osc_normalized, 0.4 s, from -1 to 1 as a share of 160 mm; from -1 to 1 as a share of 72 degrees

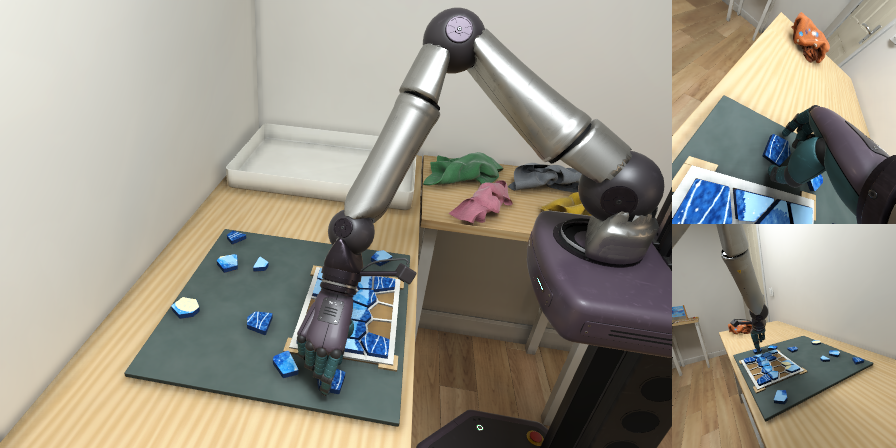R 469 206 35, 0 3 -100, 12 99 3, 34, tips 15 13 124, 15 80 126, 6 44 74, -10 40 66, -21 39 59. Base. Camera 401 736 659, 12 -84 -53, -98 -18 5

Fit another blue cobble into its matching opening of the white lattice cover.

[0.003, -0.003, -0.019, 0.000, 0.000, 0.000, 0.30, 0.000, 0.000, 0.000, 0.000, 0.000, 0.000, 0.000, 0.000, 0.000, 0.000, 0.000, 0.000, 0.000, 0.000, 0.000, 0.000, 0.000, 0.000]
